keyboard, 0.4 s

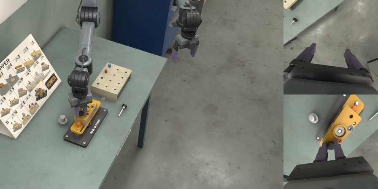R -162 1320 1148, 0 100 0, 91 0 40, 24. L 298 1168 1406, 0 100 0, 88 0 47, 94. Base. Camera 1461, 6 72 70, 100 -8 0

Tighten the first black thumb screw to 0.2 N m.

R> f1 e14 x24
